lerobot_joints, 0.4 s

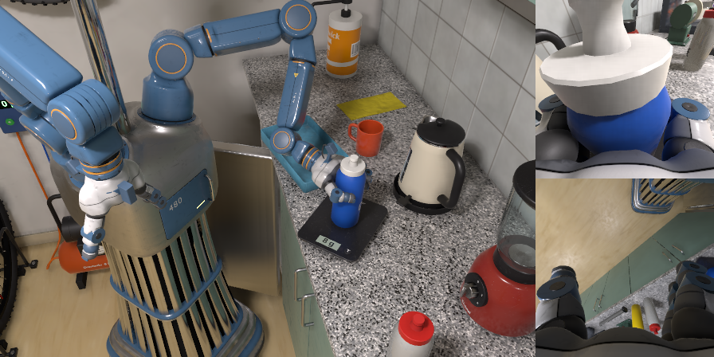R joints 5 1 -3 114 -22 64 -88, 360 -299 1263, 0 0 -100, 0 100 0, 115, tips 0 -72 116, 15 70 117, -15 70 117. L joints 43 63 27 122 157 68 -136, 564 203 1045, 98 -8 -21, -9 -100 -4, 47, tips 0 35 115, 14 -35 117, -15 -35 117. Torso joints 343. Camera 878 -595 1826, -44 61 -66, 83 56 -3
{"right_j1.pos": 5.3, "right_j2.pos": 0.5, "right_j3.pos": -2.8, "right_j4.pos": 114.5, "right_j5.pos": -22.2, "right_j6.pos": 63.9, "right_j7.pos": -88.4, "right_grip.pos": 100, "right_thumb_x.pos": 0.0, "right_thumb_y.pos": -71.6, "right_thumb_z.pos": 115.8, "right_index_x.pos": 15.3, "right_index_y.pos": 70.5, "right_index_z.pos": 117.4, "right_middle_x.pos": -15.3, "right_middle_y.pos": 70.5, "right_middle_z.pos": 117.4, "left_j1.pos": 43.0, "left_j2.pos": 62.7, "left_j3.pos": 26.6, "left_j4.pos": 122.0, "left_j5.pos": 157.0, "left_j6.pos": 68.3, "left_j7.pos": -135.7, "left_grip.pos": 41, "left_thumb_x.pos": 0.0, "left_thumb_y.pos": 34.5, "left_thumb_z.pos": 114.7, "left_index_x.pos": 14.3, "left_index_y.pos": -34.5, "left_index_z.pos": 116.8, "left_middle_x.pos": -14.9, "left_middle_y.pos": -34.9, "left_middle_z.pos": 117.0, "t1.pos": 342.5}

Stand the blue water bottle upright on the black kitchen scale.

{"right_j1.pos": 5.3, "right_j2.pos": 0.5, "right_j3.pos": -2.8, "right_j4.pos": 114.5, "right_j5.pos": -22.2, "right_j6.pos": 63.9, "right_j7.pos": -88.4, "right_grip.pos": 100, "right_thumb_x.pos": 0.0, "right_thumb_y.pos": -71.6, "right_thumb_z.pos": 115.8, "right_index_x.pos": 15.3, "right_index_y.pos": 70.4, "right_index_z.pos": 117.4, "right_middle_x.pos": -15.3, "right_middle_y.pos": 70.4, "right_middle_z.pos": 117.4, "left_j1.pos": 43.0, "left_j2.pos": 62.7, "left_j3.pos": 26.6, "left_j4.pos": 122.0, "left_j5.pos": 157.1, "left_j6.pos": 68.3, "left_j7.pos": -135.7, "left_grip.pos": 44, "left_thumb_x.pos": 0.0, "left_thumb_y.pos": 37.1, "left_thumb_z.pos": 114.9, "left_index_x.pos": 14.5, "left_index_y.pos": -36.9, "left_index_z.pos": 117.1, "left_middle_x.pos": -14.8, "left_middle_y.pos": -37.3, "left_middle_z.pos": 117.0, "t1.pos": 342.6}
